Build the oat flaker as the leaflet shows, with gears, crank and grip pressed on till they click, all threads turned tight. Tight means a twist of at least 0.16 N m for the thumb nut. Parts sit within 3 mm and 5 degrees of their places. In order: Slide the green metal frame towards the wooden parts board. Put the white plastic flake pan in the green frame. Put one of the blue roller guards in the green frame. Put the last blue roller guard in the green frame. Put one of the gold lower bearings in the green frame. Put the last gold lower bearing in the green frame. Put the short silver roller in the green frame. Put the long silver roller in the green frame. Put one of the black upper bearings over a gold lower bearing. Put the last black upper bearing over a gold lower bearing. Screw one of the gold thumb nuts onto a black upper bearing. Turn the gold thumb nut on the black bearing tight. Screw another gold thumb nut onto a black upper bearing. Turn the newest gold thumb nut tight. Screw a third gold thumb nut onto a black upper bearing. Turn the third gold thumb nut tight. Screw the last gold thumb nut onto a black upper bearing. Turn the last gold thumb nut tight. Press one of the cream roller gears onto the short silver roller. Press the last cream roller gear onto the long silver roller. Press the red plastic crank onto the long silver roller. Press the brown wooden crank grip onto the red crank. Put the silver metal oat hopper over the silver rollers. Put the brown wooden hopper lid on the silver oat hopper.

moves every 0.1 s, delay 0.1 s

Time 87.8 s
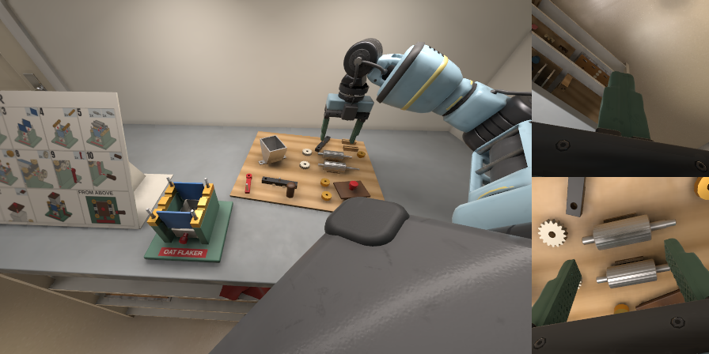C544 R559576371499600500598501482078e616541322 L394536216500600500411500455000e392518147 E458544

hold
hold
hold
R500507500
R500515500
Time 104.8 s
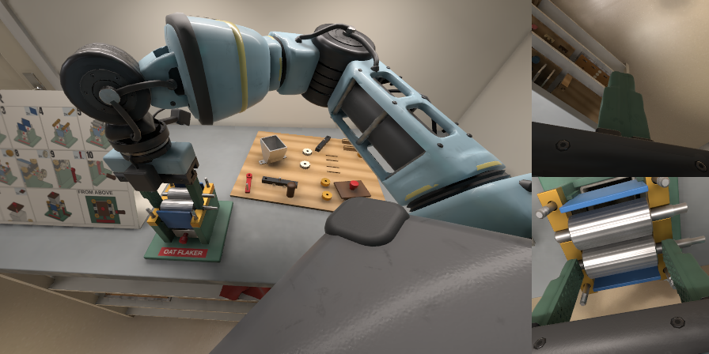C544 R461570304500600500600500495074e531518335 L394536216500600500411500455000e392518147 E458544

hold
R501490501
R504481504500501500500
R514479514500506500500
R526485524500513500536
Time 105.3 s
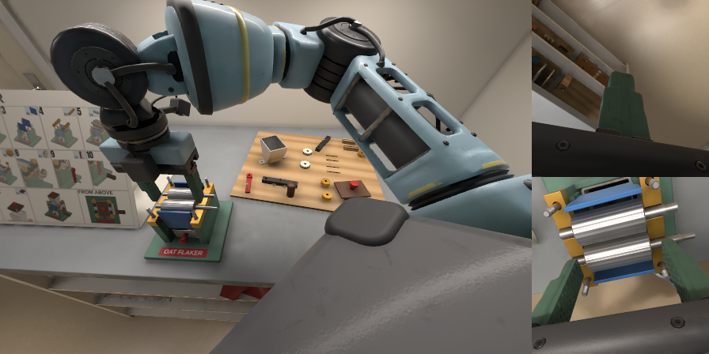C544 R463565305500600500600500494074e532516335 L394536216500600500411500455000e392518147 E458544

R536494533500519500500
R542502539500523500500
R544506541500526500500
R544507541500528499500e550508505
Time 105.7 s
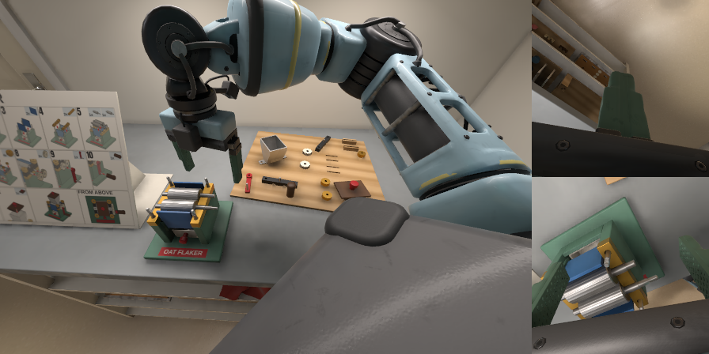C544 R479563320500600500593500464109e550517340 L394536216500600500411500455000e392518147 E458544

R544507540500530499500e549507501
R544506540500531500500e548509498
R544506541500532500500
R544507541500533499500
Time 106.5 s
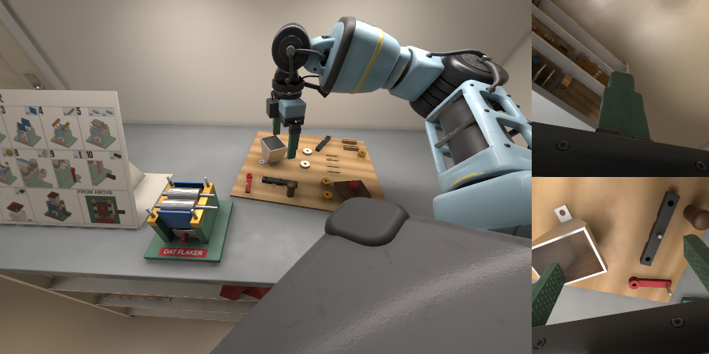C544 R518569356499600500521500402110e590527337 L394536216500600500411500455000e392517147 E458544

R544507540500532499500
R544507540501530499500
R544508540500528500500
R544508540500526500500
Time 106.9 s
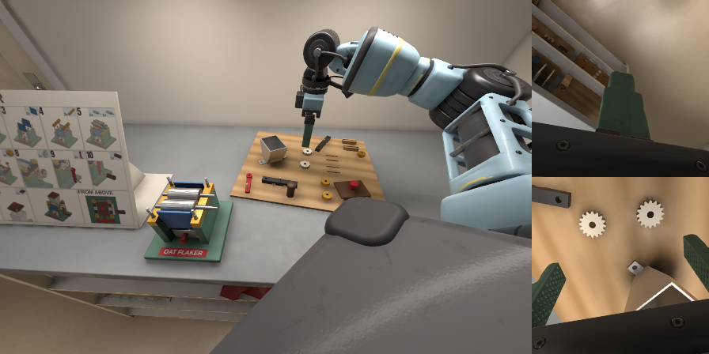C544 R537572373499600499474499404110e600532333 L394536216500600500411500455000e392518147 E458544

R540509536501523499500
R535511531501519499500
R525511524500513500500
R516508516500507500500
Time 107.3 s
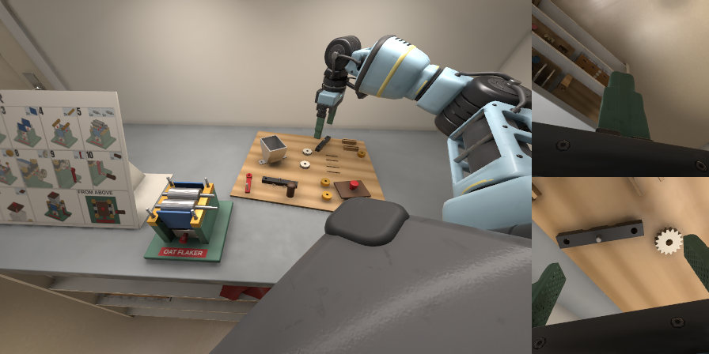C544 R554576388499600499444499417110e604535331 L394536216500600500411500455000e392518147 E458544

R507505508501503500500
R501501502
hold
hold
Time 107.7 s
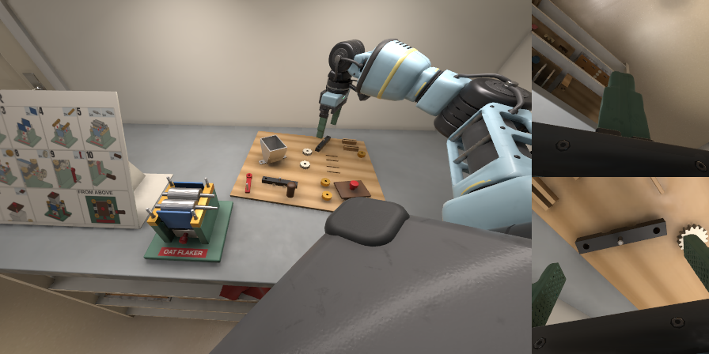C544 R557578391499600500440499420110e604536332 L394536216500600500411500455000e392518147 E458544

hold
hold
R500510500
R500521500e502502498
R501527500e503502498
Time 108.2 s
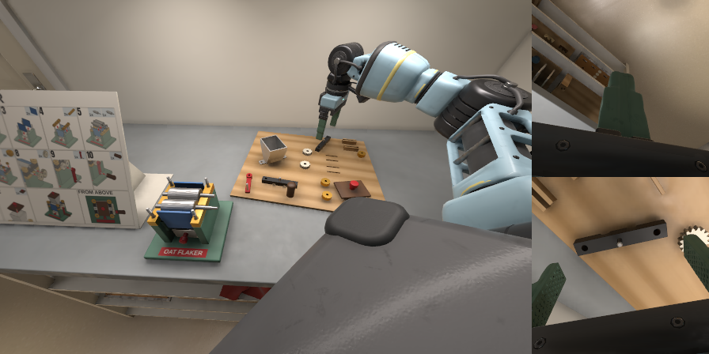C544 R557581391499600500440499420110e604536331 L394536216500600500411500455000e392518147 E458544

R500527500
R500523500
R500516500
R500507500
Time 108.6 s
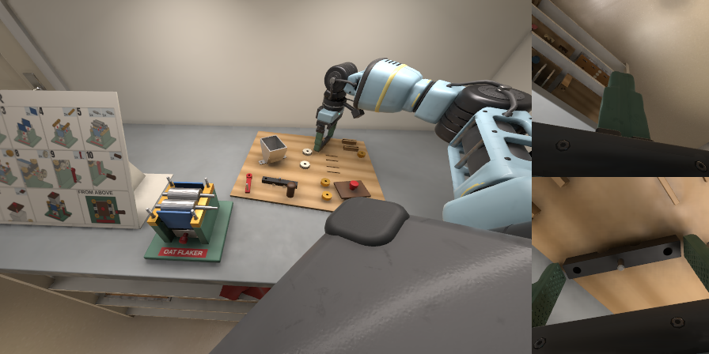C544 R557592391499600500440499420110e605538331 L394536216500600500411500455000e392518147 E458544

hold
R500500500
R500500500500500500460
R500500500500500500460
R500500500500500500460
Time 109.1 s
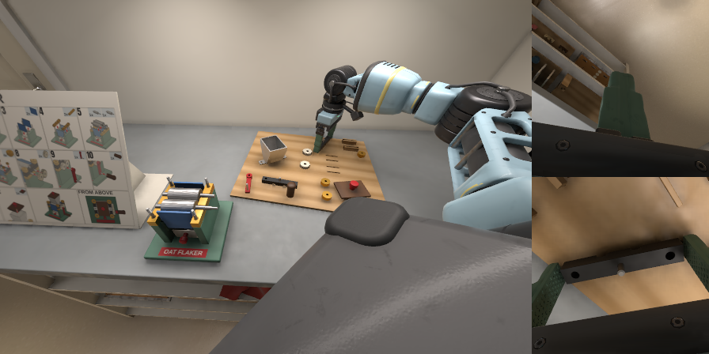C544 R557593391499600500440499420104e605538331 L394536216500600500411500455000e392518147 E458544

R500500500500500500490
R500500500500500500490
R500500500500500500490
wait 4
R499490499500498500500
R497478498500495500500
R490467492500487500500
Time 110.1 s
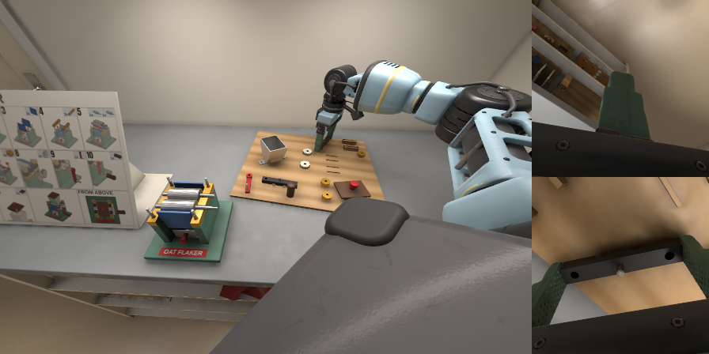C544 R557591391499600500441499419103e605538331 L394536216500600500411500455000e392518147 E458544

R481462485500478500500
R469466477500470500500
R460474470500463500500
R456481466500459500500e487489506
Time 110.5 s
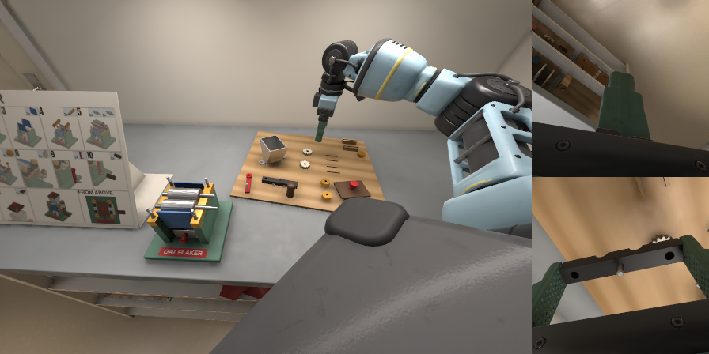C544 R548576385499600500469500405103e603535332 L394536216500600500411500455000e392518147 E458544

R453486463500456500500e484488507
R453488463500453500500e479488509
R453489464500451500500e477488509
R454489464500451500500
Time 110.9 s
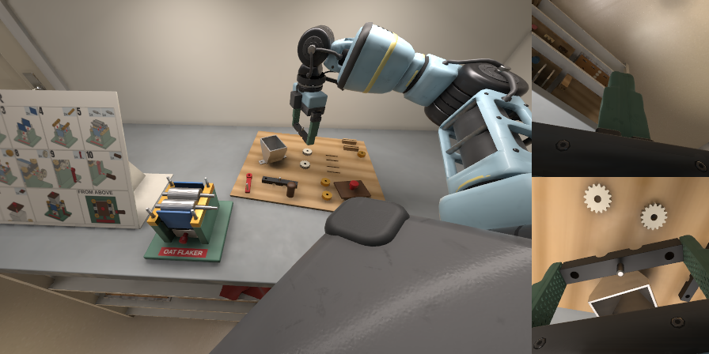C544 R529569369499600500535501406103e596530335 L394536216500600500411500455000e392518147 E458544

R455489465500451500500
R455489465500450500500
R456489465500450500500e464487507
R456489465500451500500e462486505
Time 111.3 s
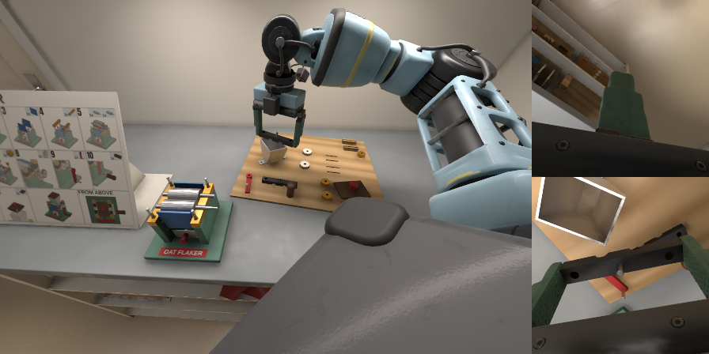C544 R508565353500600501590501457103e583525339 L394536216500600500411500455000e392518147 E458544

R455489465500450500500e457488504
R454489465499450500500e455489502
R454489464499450500500
R454489463500452500500
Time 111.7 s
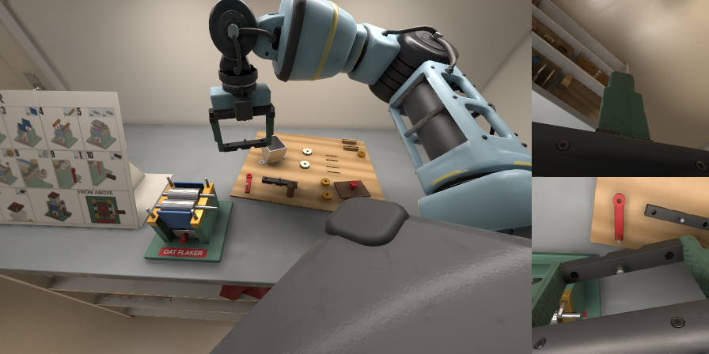C544 R489560338500600500595500531103e564519341 L394536216500600500411500455000e392518147 E458544

R453489463500453500500
R453489463500456500500
R454492463500460500500e450493485
R458502466500465500500
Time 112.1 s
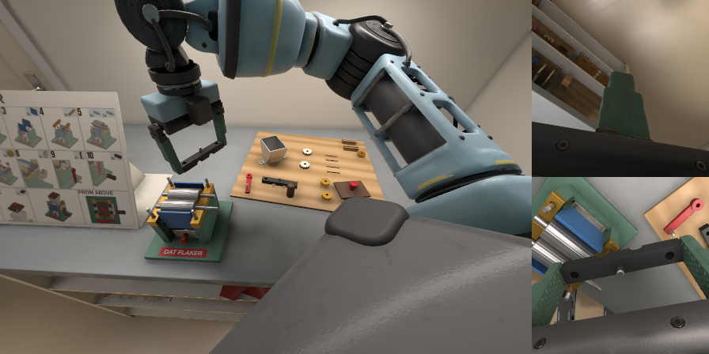C544 R468555322501600500551499586103e541516338 L394536216500600500411500455000e392518147 E458544

R464513472500471501500
R475517481500480501500
R485514489500488500500
R493508495500494500500
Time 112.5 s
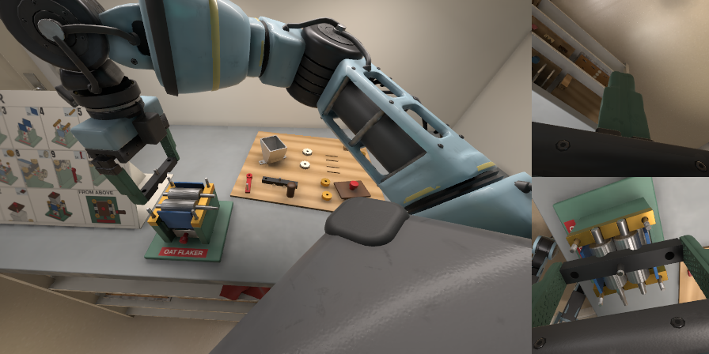C544 R453559309500600501510499600103e525518332 L394536216500600500411500455000e392518147 E458544

hold
hold
hold
R500506500
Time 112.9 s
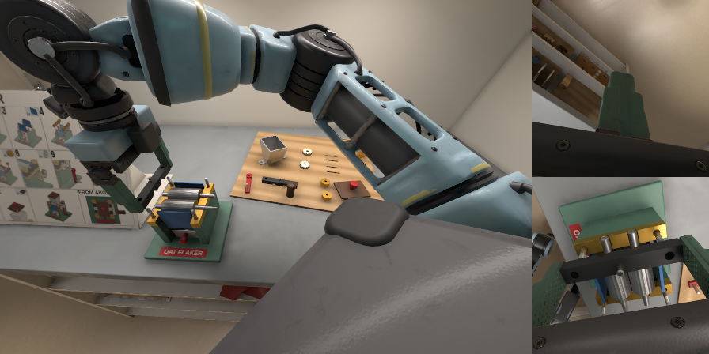C544 R451561308500600501504499600103e523519332 L394536216500600500411500455000e392518147 E458544

R500511500
R501512500
R501511500
R500510500
